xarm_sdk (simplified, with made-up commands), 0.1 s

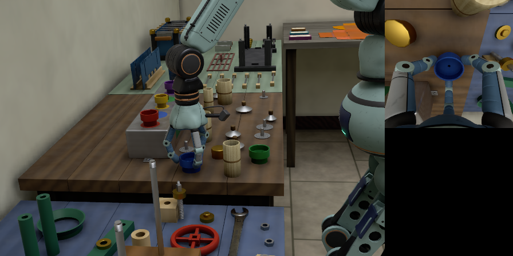R 477 290 832, 0 0 -100, 50 87 0, 53, tips 0 -34 146, 30 17 146, -30 18 146. Base. Camera 252 1434 1352, 17 -92 -35, -98 -16 -6
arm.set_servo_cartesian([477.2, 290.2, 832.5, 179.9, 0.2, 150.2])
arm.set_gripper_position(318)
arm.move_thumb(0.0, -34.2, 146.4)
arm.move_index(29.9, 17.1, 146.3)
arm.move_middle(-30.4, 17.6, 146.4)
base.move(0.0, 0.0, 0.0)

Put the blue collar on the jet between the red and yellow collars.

arm.set_servo_cartesian([477.8, 289.4, 845.5, 179.9, 0.2, 150.2])
arm.set_gripper_position(229)
arm.move_thumb(0.0, -20.2, 141.7)
arm.move_index(12.7, 6.9, 139.9)
arm.move_middle(-12.3, 7.0, 139.8)
